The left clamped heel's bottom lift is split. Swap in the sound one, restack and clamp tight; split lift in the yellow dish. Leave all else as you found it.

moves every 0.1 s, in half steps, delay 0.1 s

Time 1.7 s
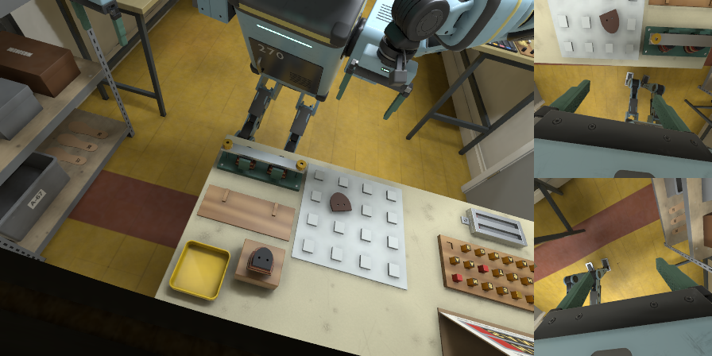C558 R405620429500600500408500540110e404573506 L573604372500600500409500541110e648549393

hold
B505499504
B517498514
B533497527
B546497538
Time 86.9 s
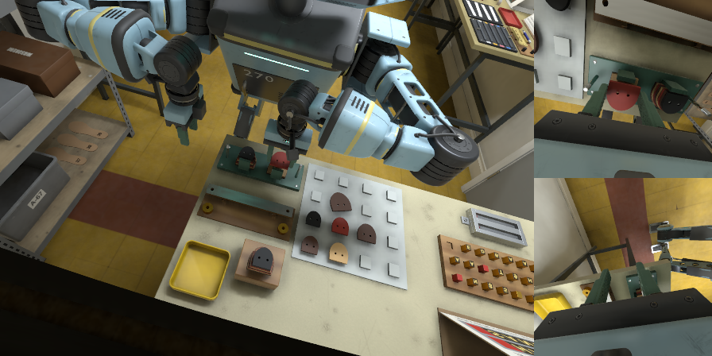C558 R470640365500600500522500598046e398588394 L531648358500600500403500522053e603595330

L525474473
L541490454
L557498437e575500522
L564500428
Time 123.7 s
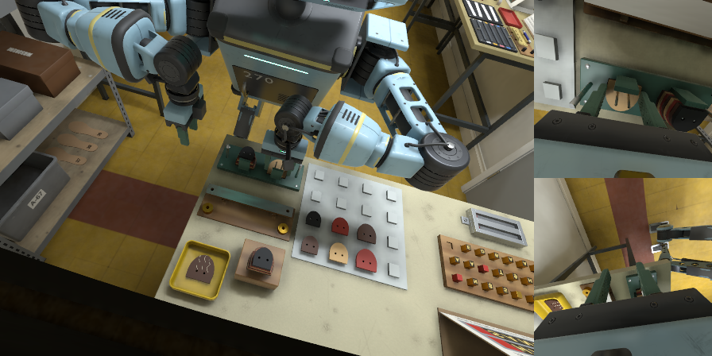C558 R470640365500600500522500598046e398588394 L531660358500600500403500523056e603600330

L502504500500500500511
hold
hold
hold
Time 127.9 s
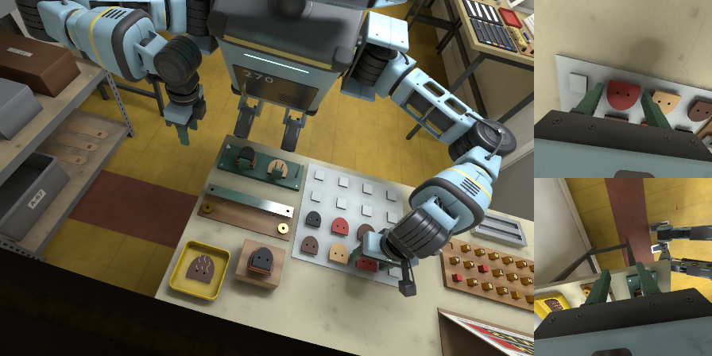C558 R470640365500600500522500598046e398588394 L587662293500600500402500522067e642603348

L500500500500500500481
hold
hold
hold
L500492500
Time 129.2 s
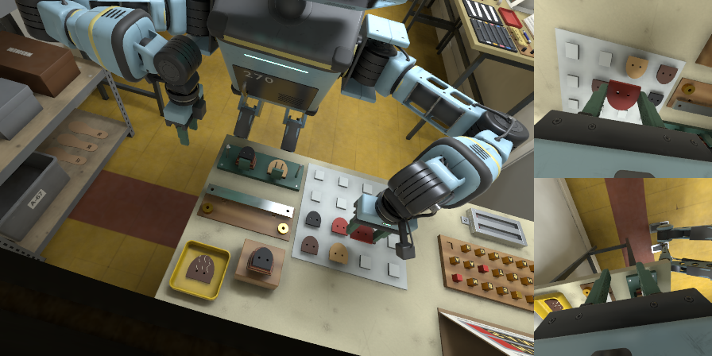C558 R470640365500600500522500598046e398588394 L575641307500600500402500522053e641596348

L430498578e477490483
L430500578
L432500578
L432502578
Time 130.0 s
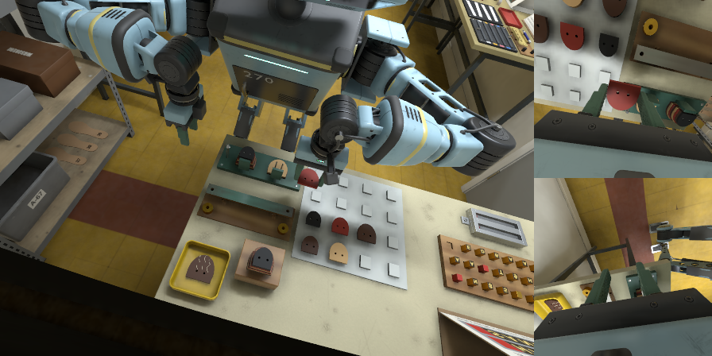C558 R470640365500600500522500598046e398588394 L545641341500600500402500522053e624593337

L436502572
L447510559
L462526542
L477532525
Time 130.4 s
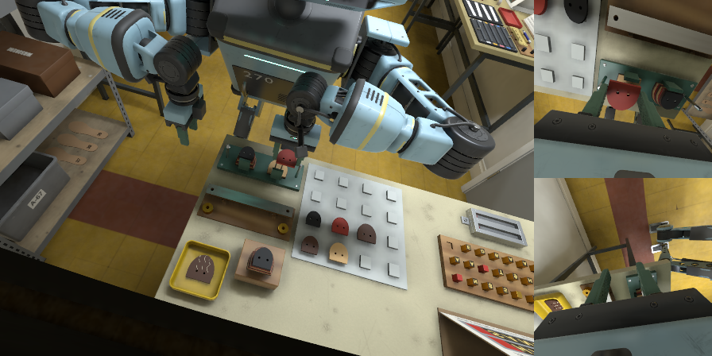C558 R470640365500600500522500598046e398588394 L533643356501600500402500522053e607590332

L492526508
L498518502
hold
L500502500498502500500
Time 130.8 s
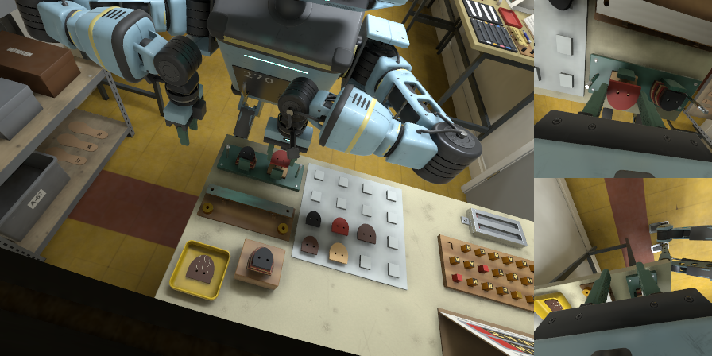C558 R470640365500600500522500598046e398588394 L531648358500600501402500522053e603593330

hold
L502500500500500500500
hold
L500502498
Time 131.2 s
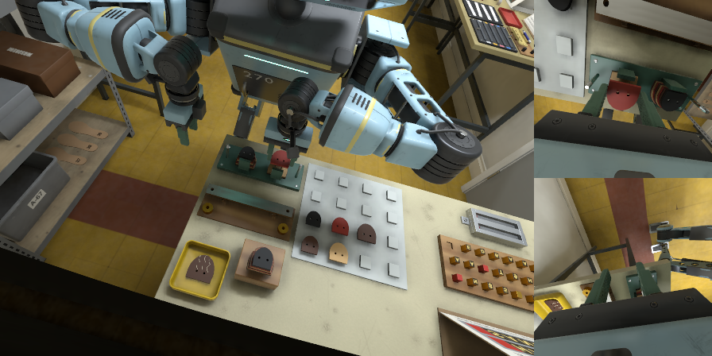C558 R470640365500600500522500598046e398588394 L531648358500600500403500522053e603593330

L500506498
L500510500
L500510500
L500510500
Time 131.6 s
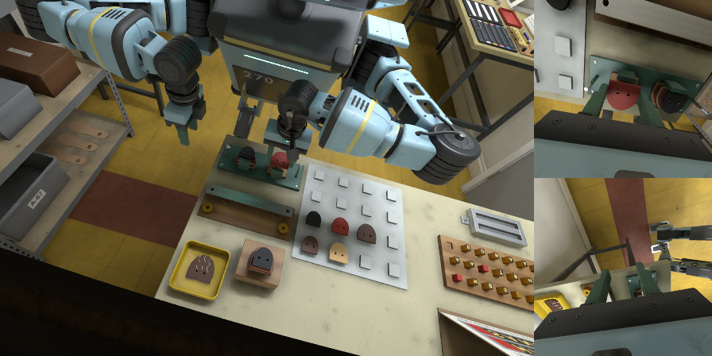C558 R470640365500600500522500598046e398588394 L531650358500600500403500522053e603594330

L500512500
L500512500
L500510500
L500510500
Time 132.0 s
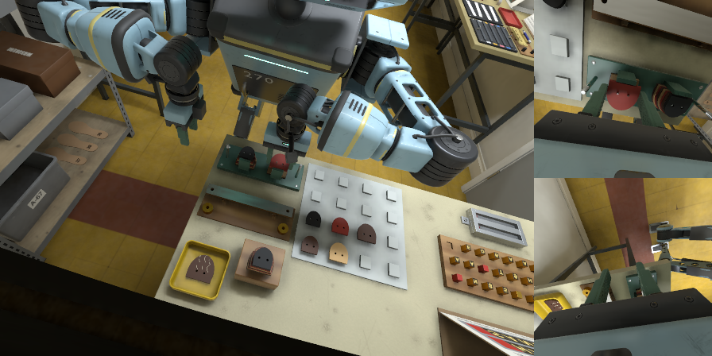C558 R470640365500600500522500598046e398588394 L531652358500600500403500522053e603596330

L500512500
L500512500
L500512500
L500512500
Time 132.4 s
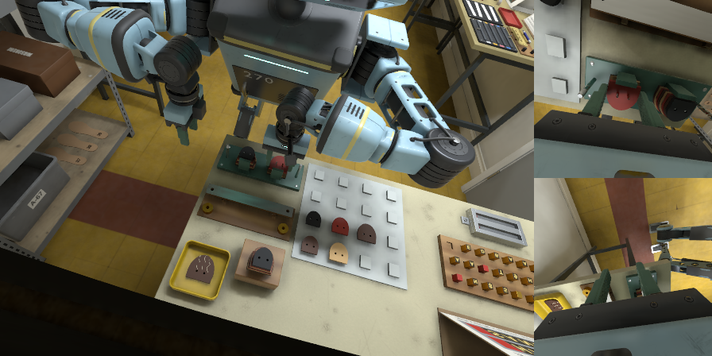C558 R470640365500600500522500598046e398588394 L531655358500600500403500522053e603597330

L500510500
L500510500
L500512500
L500512500
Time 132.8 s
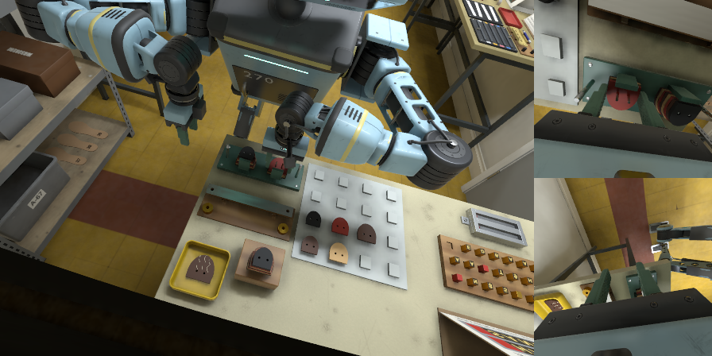C558 R470640365500600500522500598046e398588394 L531657358500600500403500522053e603599330

L500508500
hold
hold
L500502500500500500511
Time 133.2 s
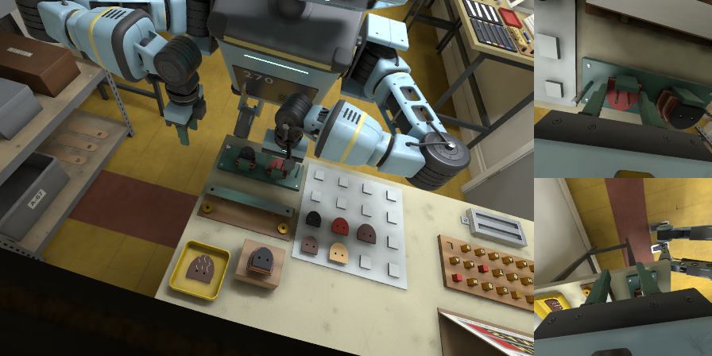C558 R470640365500600500522500598046e398588394 L531659358500600500403500522053e603600330

hold
hold
hold
L500492500
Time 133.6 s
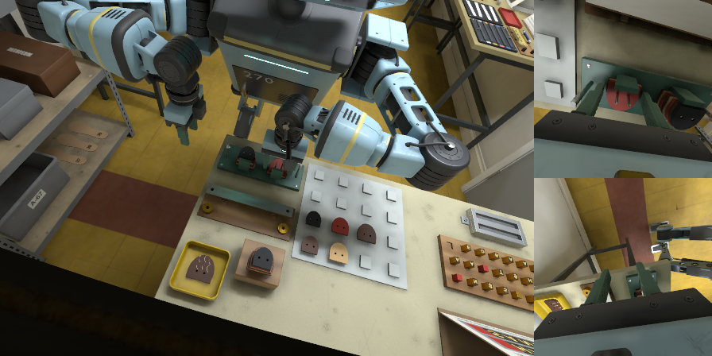C558 R470640365500600500522500598046e398588394 L531659358500600500403500522064e603600330

L500480500e504478500
L500458500e500466502
L502434500
L510426491
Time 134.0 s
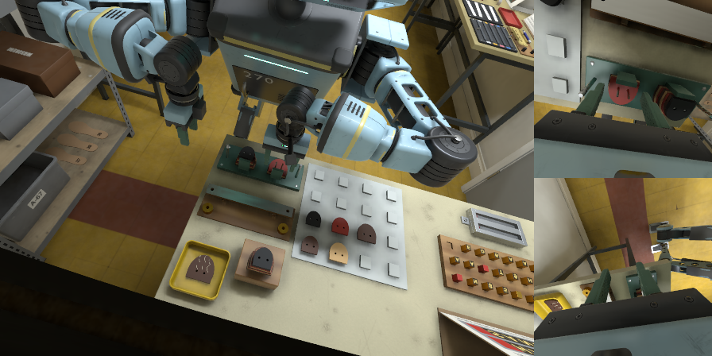C558 R470640365500600500522500598046e398588394 L531652358500600500403500522064e603596330

L523438481
L542460468
L563480452
L575494444
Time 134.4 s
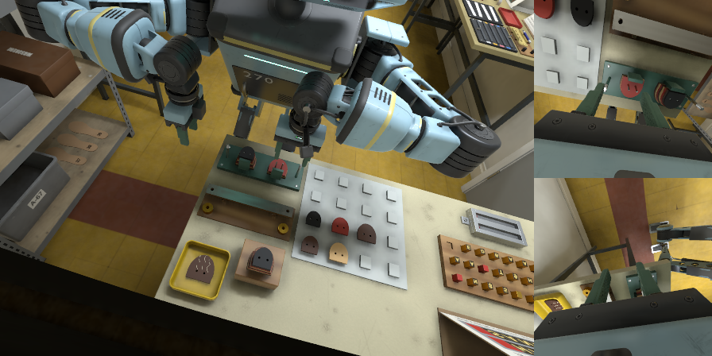C558 R470640365500600500522500598046e398588394 L538640352500600500403500523064e610590333

L583500439
L583500437500500500500
L583500437e581508546
L583504437e571506548
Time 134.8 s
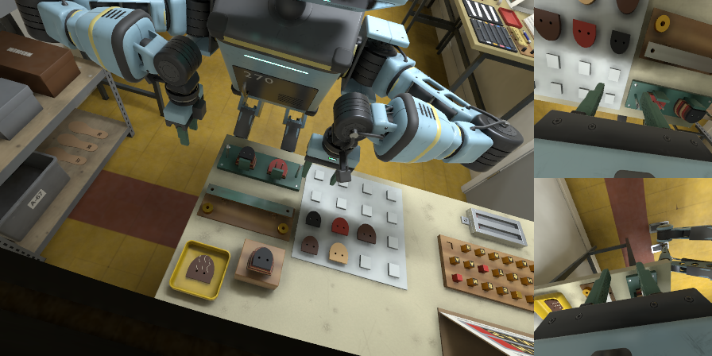C558 R470640365500600500522500598046e398588394 L556640339500600500403500523064e630593341

L583508437
L583516437
L583528437
L581536439
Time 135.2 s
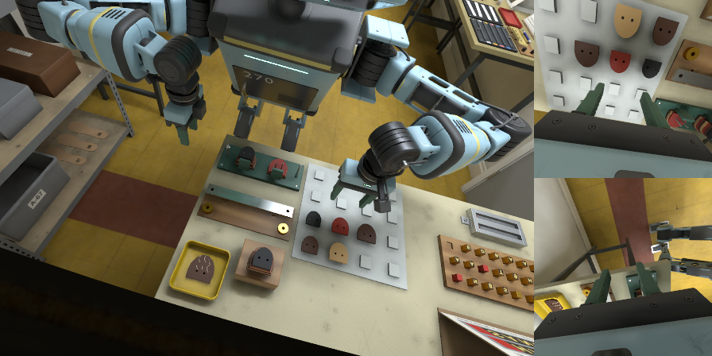C558 R470640365500600500522500598046e398588394 L574643325500600500403500523064e645596351

L579542442500500500500
L565542450
L546540465
L525532481500500498500
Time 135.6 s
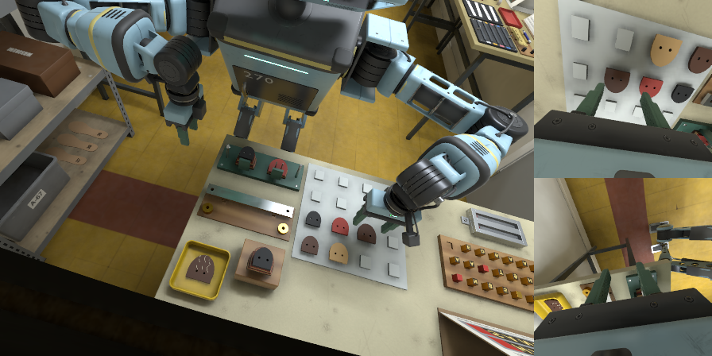C558 R470640365500600500522500598046e398588394 L590652313499600500403499523064e652600358

L510520491
L502510498
L500504500
hold
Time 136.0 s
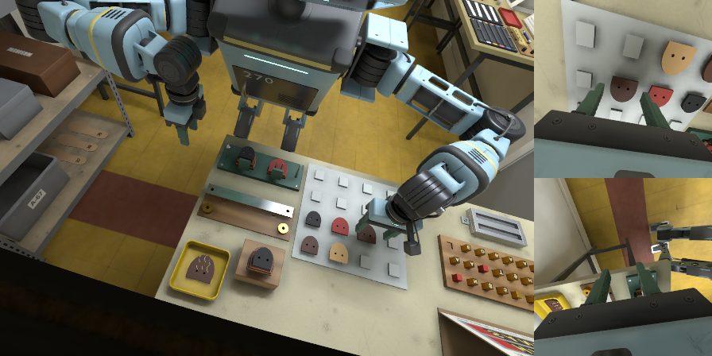C558 R470640365500600500522500598046e398588394 L592656311500600500403500522064e652602359

hold
L498512500e500498500
L496524502500498502500
L498528502
L500524502
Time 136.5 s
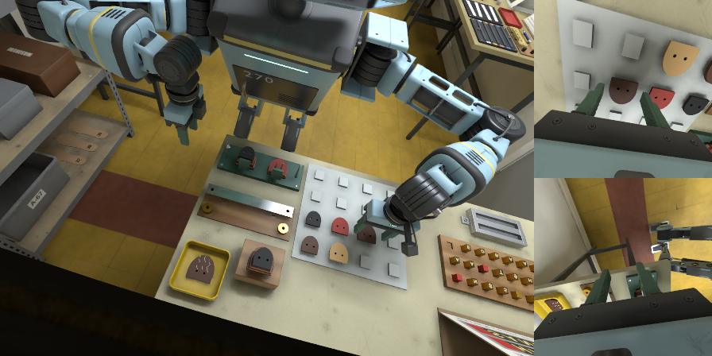C558 R470640365500600500522500598046e398588394 L591658311500600500402500522064e652602359

L500512500
L500504500
hold
hold
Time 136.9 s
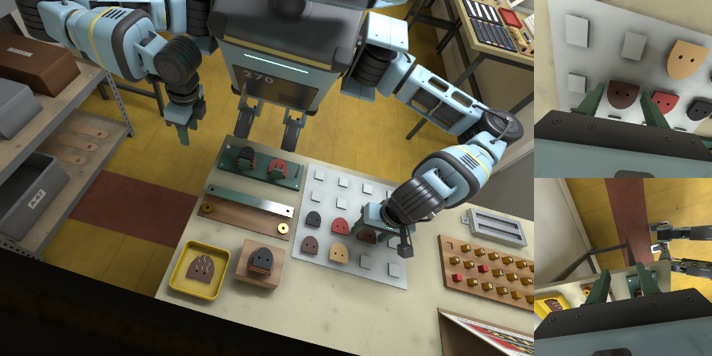C558 R470640365500600500522500598046e398588394 L591661311499600500402499522064e653603359

L500500500500500500481
hold
hold
hold
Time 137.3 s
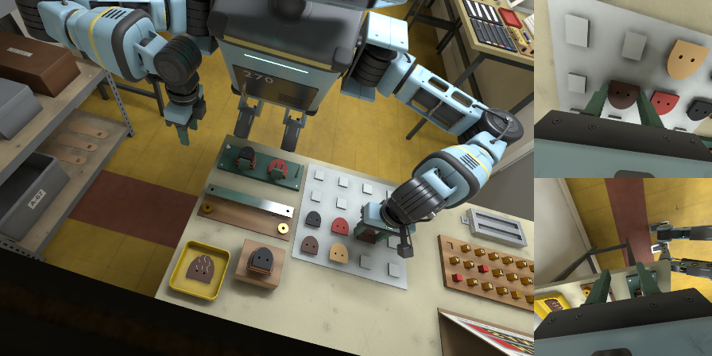C558 R470640365500600500522500598046e398588394 L592661311499600500402499522051e653603359

L500496500
L500484500500500500492
L496464502
L483438511
L467420524e491470488
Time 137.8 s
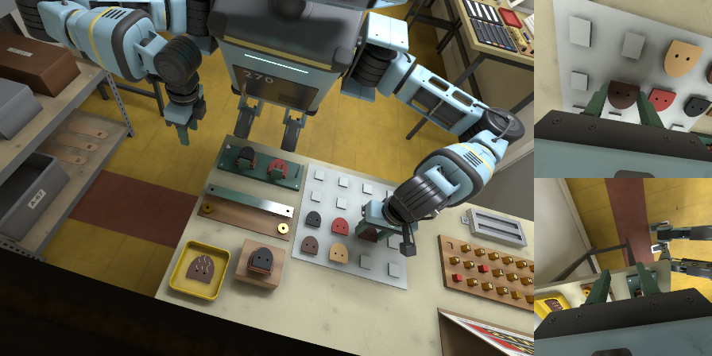C558 R470640365500600500522500598046e398588394 L591658312499600500402499522050e653602359

L444430541
L427452556
L417476563
L413494565
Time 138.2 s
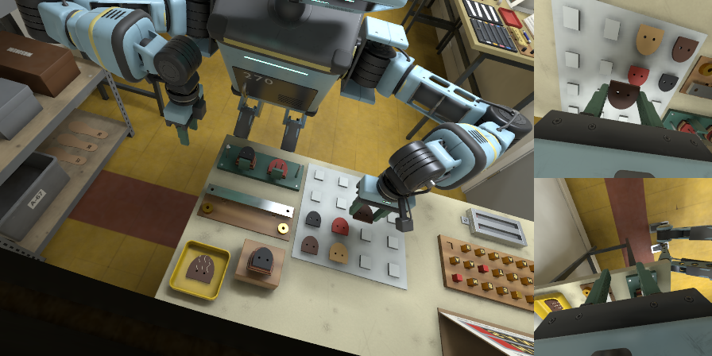C558 R470640365500600500522500598046e398588394 L580643320500600500402500522050e649597355

L413500565500502500500
L411500565e435484452
L412500567500500500500
L412500567
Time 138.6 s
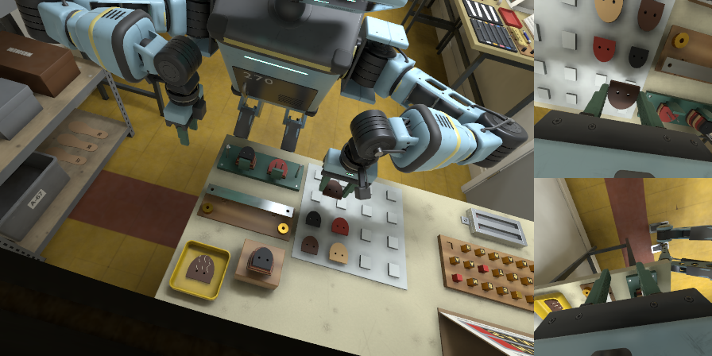C558 R470640365500600500522500598046e398588394 L561642335500600500403500522050e637595345

L413502565
L413500565
L421500560e404486467
L435504550e415484479
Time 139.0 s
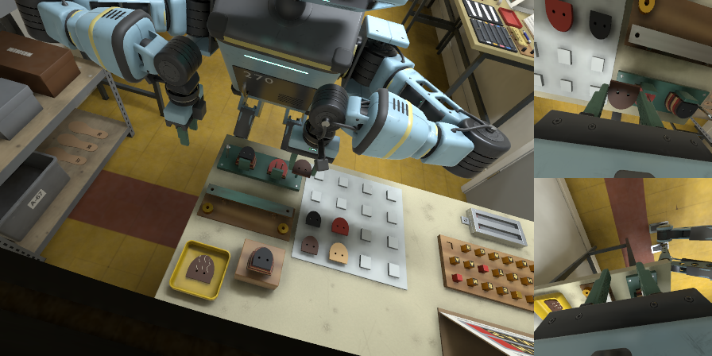C558 R470640365500600500522500598046e398588394 L542643350500600500403500522050e617592334

L456514533
L475522517
L490526507
L498522502498500500500
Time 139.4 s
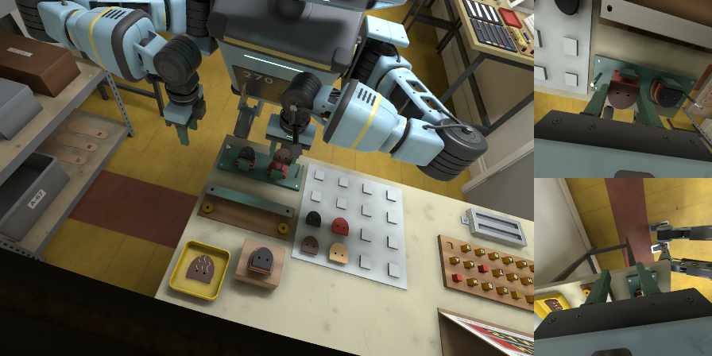C558 R470640365500600500522500598046e398588394 L531645358500600501402500522050e604591331

hold
L500502500
hold
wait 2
L500504498
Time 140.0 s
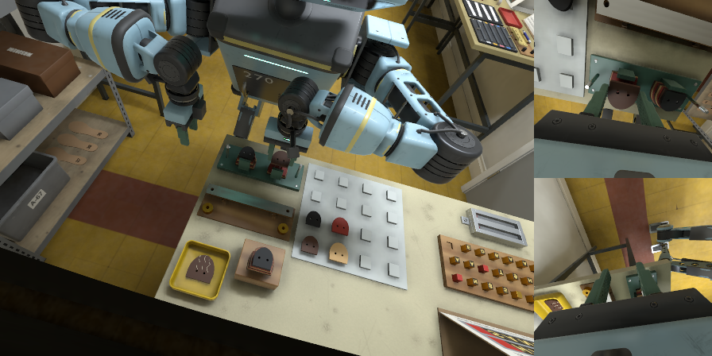C558 R470640365500600500522500598046e398588394 L531648358500600500402500522050e603593330

L500506498
L500510500
L500510500
L502512500
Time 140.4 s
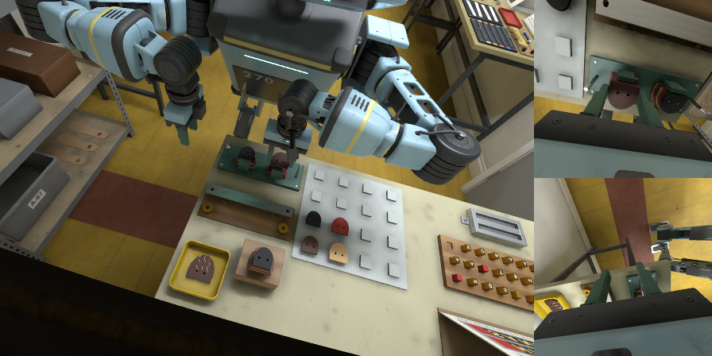C558 R470640365500600500522500598046e398588394 L531650358500600500402500522050e603594330

L502512500
L500512500
L500510500
L500510500
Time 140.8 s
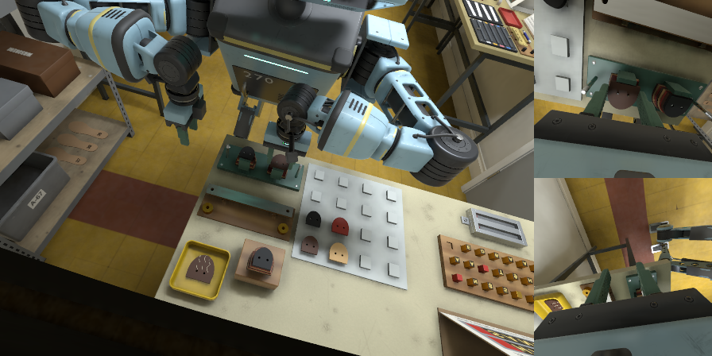C558 R470640365500600500522500598046e398588394 L531652358500600500402500522050e603595330

L500512500
L500512500
L500512500
L500512500
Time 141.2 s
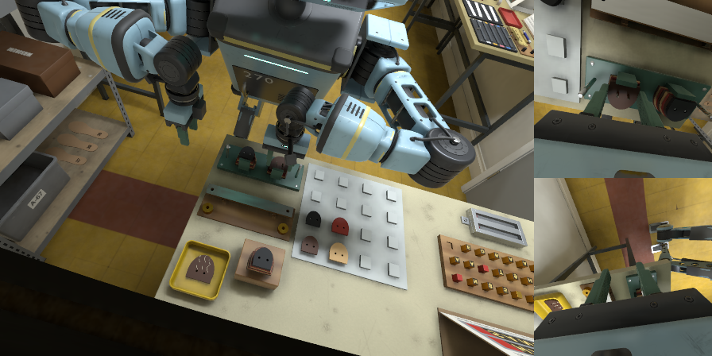C558 R470640365500600500522500598046e398588394 L531655358500600500402500522050e603597330

L500510500
L500510500
L500508500
hold
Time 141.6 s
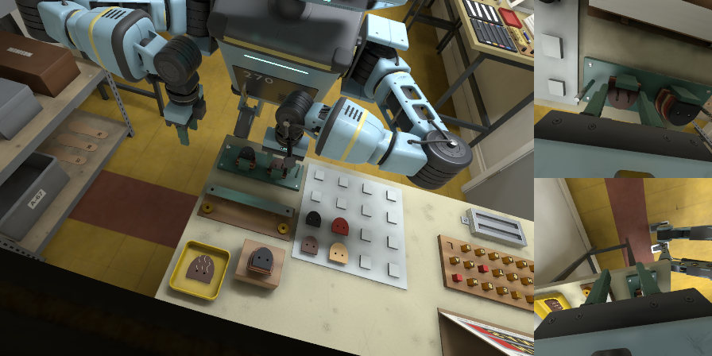C558 R470640365500600500522500598046e398588394 L531657358500600500402500522050e603599330

hold
L500502500502500500511
hold
L500502500500500500500
hold
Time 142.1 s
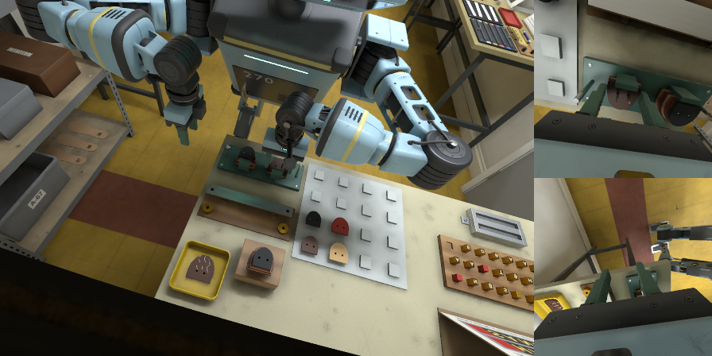C558 R470640365500600500522500598046e398588394 L531657358500600501402500522061e603599330

L500496502
L500484500
L500466498
L502444496
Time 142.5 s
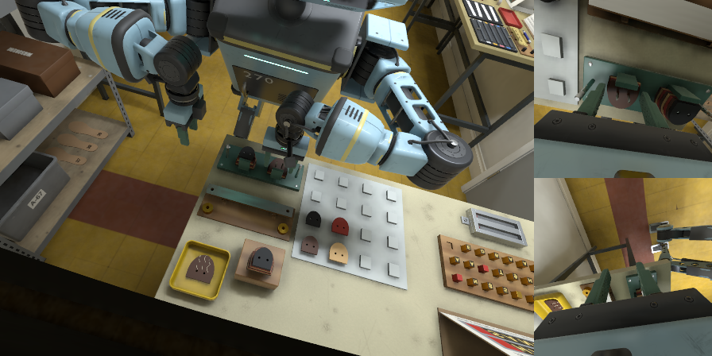C558 R470640365500600500522500598046e398588394 L531656358500600500402500522061e603598330

L507434490
L517446473
L529466452
L544484429e565492518
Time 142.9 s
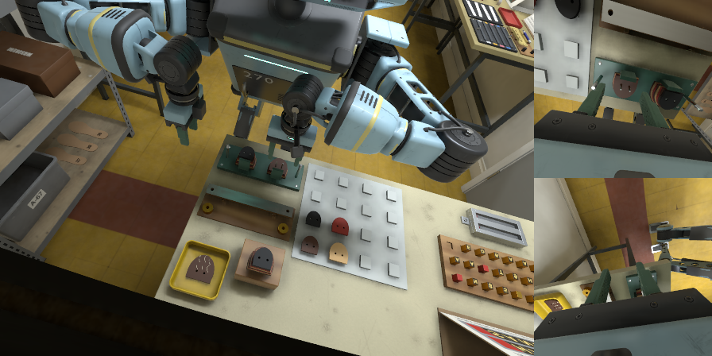C558 R470640365500600500522500598046e398588394 L533644355500600500403500522061e606592331

L555496415e571500522
L559500411
L561500408
L561500406
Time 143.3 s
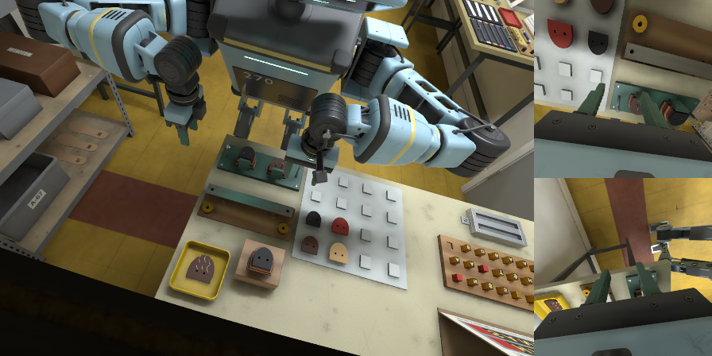C558 R470640365500600500522500598046e398589394 L544642338500600500403500522061e621592336

L559502409
L559500407500500498500
L559504409
L557514411e519504511
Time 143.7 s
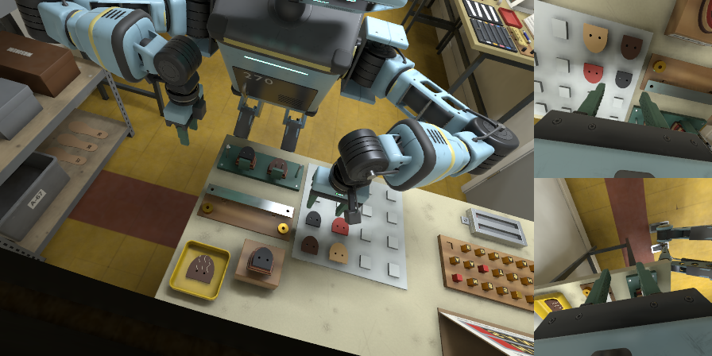C558 R470640365500600500522500598046e398589394 L557642317500600500403500522061e630595340

L552530419
L539550440
L526562461
L511550479
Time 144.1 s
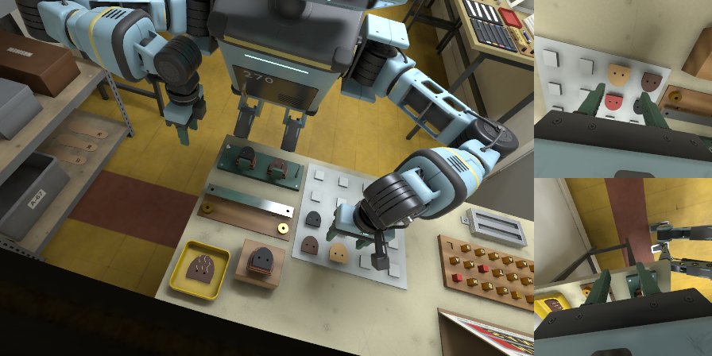C558 R470640365500600500522500598046e398588394 L568648300500600500403500522061e633598341

L502530494
L498512500
L500504502
hold
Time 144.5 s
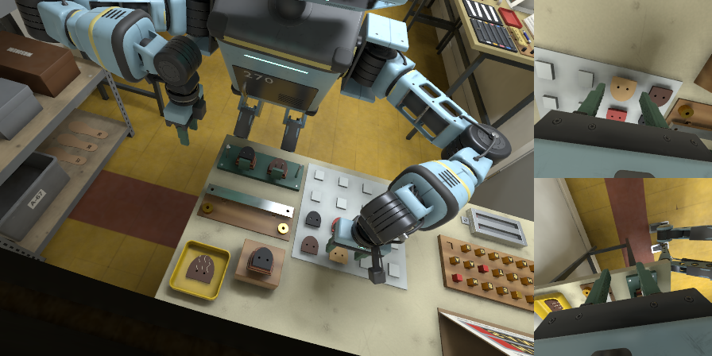C558 R470640365500600500522500598046e398588394 L569655297500600500402500522061e633601341

hold
L498512502
L498526502
L500528500
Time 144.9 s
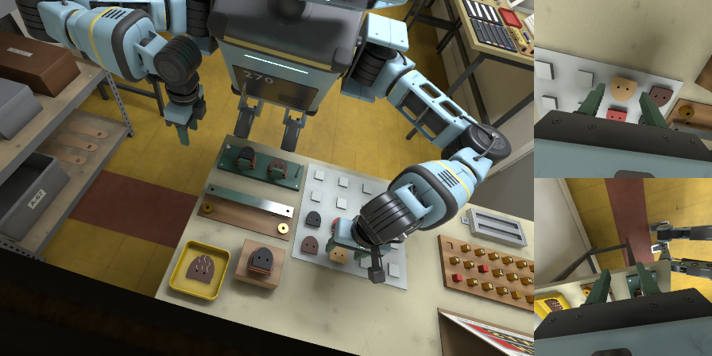C558 R470640365500600500522500598046e398588394 L569656297500600500402500522061e633602341

L500522500500500502500
L500512502
L500504500
hold
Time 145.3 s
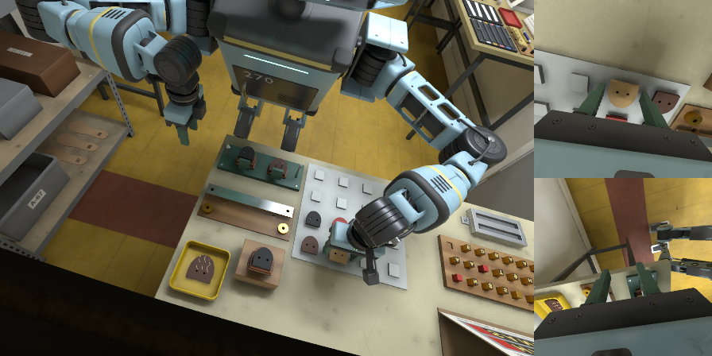C558 R470640365500600500522500598046e398588394 L569661298500600500402500522061e633604342

hold
L500500500500500500481
hold
hold
hold
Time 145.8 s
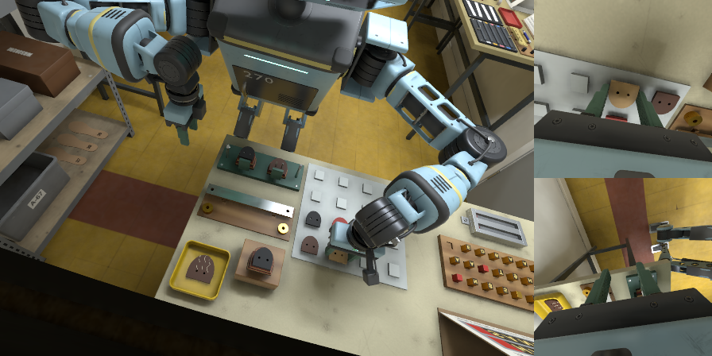C558 R470640365500600500522500598046e398588394 L569661297500600500402500522048e633604342

L500498500
L500484500500500500492
L498466504e498480498
L489440517e500466500
L480424531
